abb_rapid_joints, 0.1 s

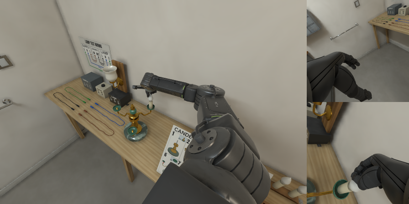R joints 35 68 -40 80 38 -70 72, 520 -570 1065, 0 1 -100, 51 -86 -1, 0, tips 22 42 99, 19 47 104, 5 51 105, -9 36 47, -18 35 43. L joints 3 96 -32 132 44 -31 71, 404 300 1098, 0 -27 -96, -100 -1 0, 65, tips 13 -1 104, 20 -78 106, 5 -78 105, -8 -34 55, -18 -33 50. Torso joints 917. Base. Head -53 41. Camera 106 -68 1595, 45 -60 -66, -79 -61 0
T_ROB_R: MoveAbsJ [35.5,67.8,-40.3,79.6,38.0,-69.6,71.7], vmax, fine, tool0;
T_ROB_R: g_MoveTo 0.0;
T_ROB_R: Set_thumb [22.0,42.0,98.8];
T_ROB_R: Set_index [19.3,47.0,104.0];
T_ROB_R: Set_middle [5.3,51.4,104.7];
T_ROB_R: Set_ring [-8.9,35.8,46.8];
T_ROB_R: Set_little [-18.5,35.4,42.8];
T_ROB_L: MoveAbsJ [3.1,96.4,-31.9,131.8,44.2,-30.7,71.2], vmax, fine, tool0;
T_ROB_L: g_MoveTo 65.0;
T_ROB_L: Set_thumb [12.8,-0.5,104.5];
T_ROB_L: Set_index [20.0,-78.1,105.5];
T_ROB_L: Set_middle [4.9,-78.2,105.2];
T_ROB_L: Set_ring [-8.5,-34.2,55.2];
T_ROB_L: Set_little [-17.6,-33.1,49.7];
Set_torso [917.4];
Set_base [0.0,0.0,0.0];
Set_head [-52.6,41.3];

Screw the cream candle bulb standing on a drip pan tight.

T_ROB_R: MoveAbsJ [35.2,68.6,-40.1,80.9,38.6,-70.3,71.9], vmax, fine, tool0;
T_ROB_R: Set_thumb [16.6,39.5,99.3];
T_ROB_R: Set_index [18.8,44.5,102.5];
T_ROB_R: Set_middle [4.9,46.4,102.1];
T_ROB_R: Set_ring [-8.9,35.3,48.8];
T_ROB_R: Set_little [-17.8,34.9,44.3];
T_ROB_L: MoveAbsJ [3.1,96.8,-32.1,131.8,43.9,-30.4,71.6], vmax, fine, tool0;
T_ROB_L: Set_thumb [12.8,-0.8,104.5];
T_ROB_L: Set_index [20.0,-77.4,105.4];
T_ROB_L: Set_middle [4.9,-78.4,105.3];
T_ROB_L: Set_ring [-8.5,-34.3,54.9];
T_ROB_L: Set_little [-17.3,-33.1,49.7];
Set_base [-0.1,0.0,0.0];
